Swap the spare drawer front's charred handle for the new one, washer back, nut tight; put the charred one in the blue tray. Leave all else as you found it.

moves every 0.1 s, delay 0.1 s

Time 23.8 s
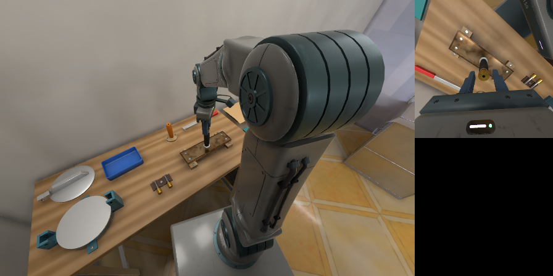C547 R501608366500600500456500410040e524518287

R500500500500558499500
R500500500500558499500
R500500500500558500500
R500499500500557500500
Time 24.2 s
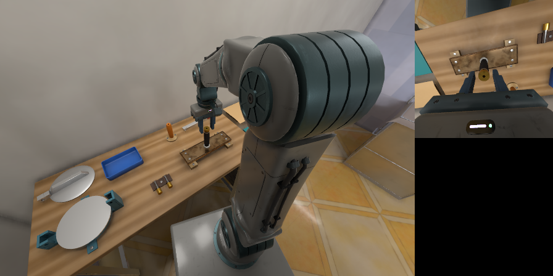C547 R501608366500600500404501472040e524518287

R500500500500557500500
R500500500500558499500
R500500500500558500500
R500500500500558500500
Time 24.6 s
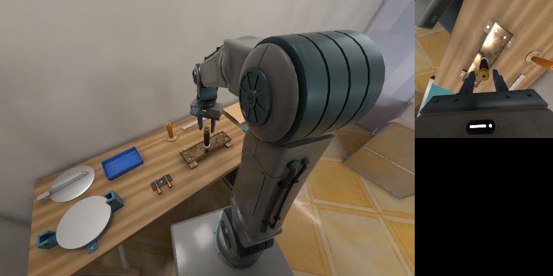C547 R501608366501600500414500551040e524518287

R500500500500558500500
R500500500500558499500
R500500500500557499500
R500500500500557500500
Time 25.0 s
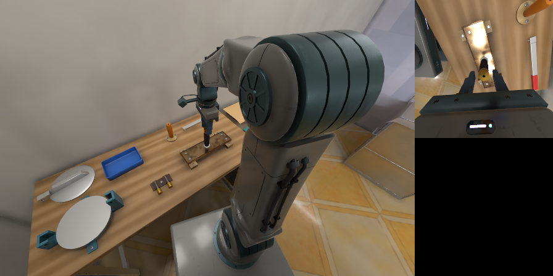C547 R501608366500600500480500598040e524518287

R500500500500558500500
R500500500500558499500
R500500500500558499500
R500500500501554500500
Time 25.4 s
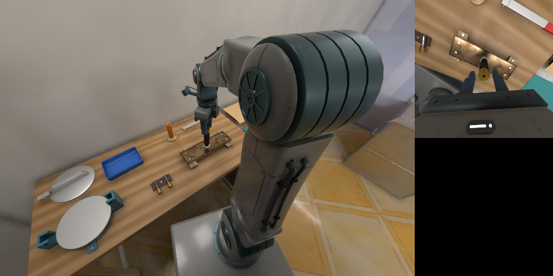C547 R501608366500600500558500581040e524518287

R501499500501535500500
hold
hold
R500500500500500500460
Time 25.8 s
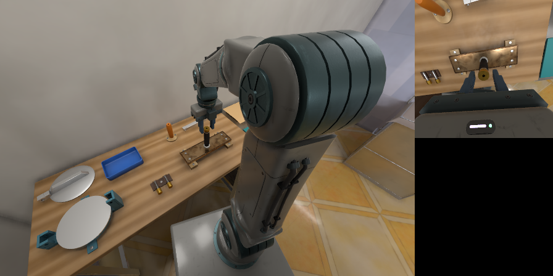C547 R501608366500600501586500551040e524518287

hold
hold
hold
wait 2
R500500500500477500500
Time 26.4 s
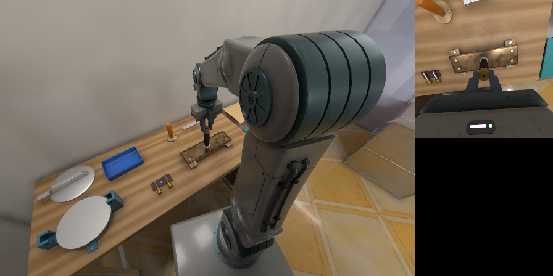C547 R501608366500600501586500551023e524518287

R500500500500454500500
R500500500500443500500
R500500500500442500500
R500500500499442500500
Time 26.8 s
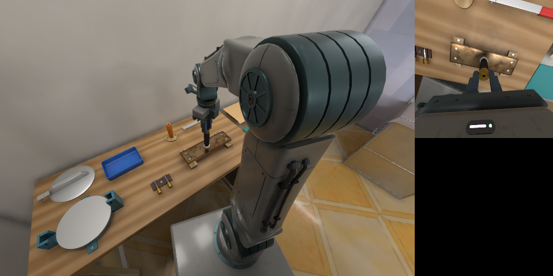C547 R501608366500600501541499591023e524518287

R500500500499442501500
R500500500500442501500
R500500500500442501500
R500500500500442500500
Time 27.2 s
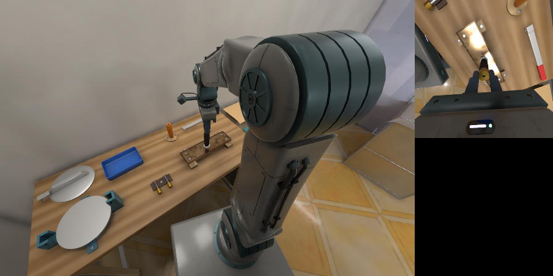C547 R501608366500600501460499592023e524518287

R500500500500443500500
R500500500499443500500
R500500500499442500500
R500500500500442501500
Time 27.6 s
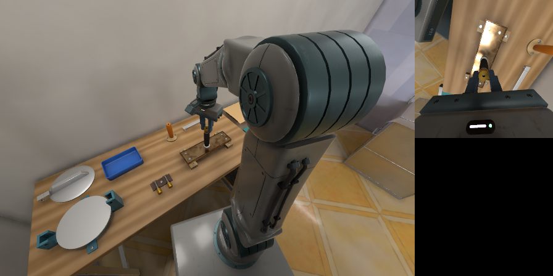C547 R501608366500600500406500533023e524518287

R500500500500442501500
R500500500499442500500
R500500500499442500500
R500500500500442501500
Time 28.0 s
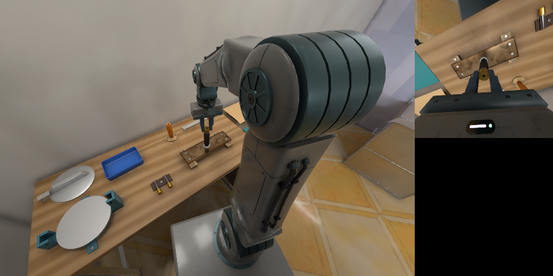C547 R501608366501600500412501452023e524518287

R501500500500442501500
R501500500500442501500
R501500500499442500500
R501500500499443500500
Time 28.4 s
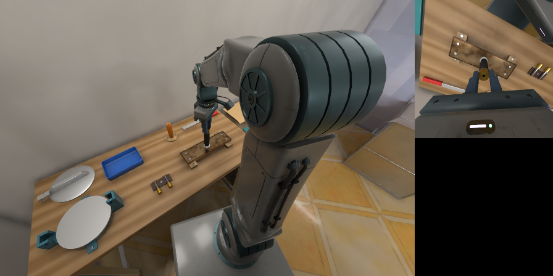C547 R501608366500600501476501403023e524518287

R501500500500443500500
R501500500500442501500
R501500500499442501500
R500500500500442500500
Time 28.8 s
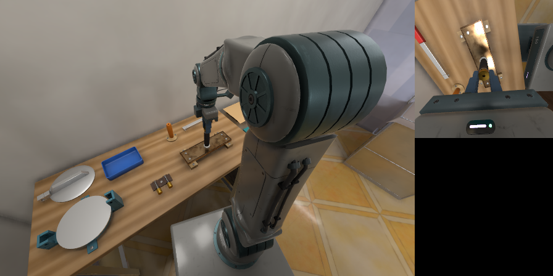C547 R501608366500600500555500416023e524518287

R500500500500442500500
R500500500500442500500
R500500500500450500517
R501500500500488500500
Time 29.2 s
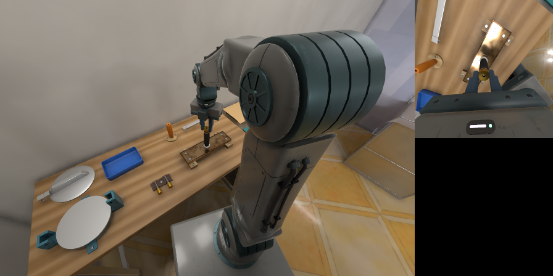C547 R501608366500600500599500483023e524518287

R500500500500530500500
R500500500500553500500
R500500500500558500500
R500500500500558500500
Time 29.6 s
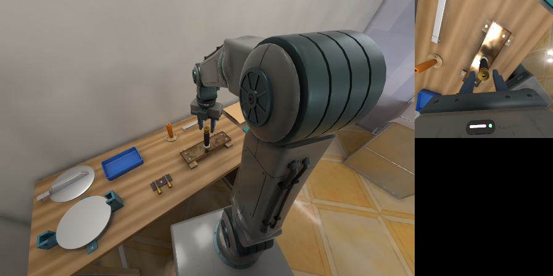C547 R501608366500600500584500446040e524518287

R500500500500558500500
R500500500500558499500
R500500500500558499500
R500500500500557500500
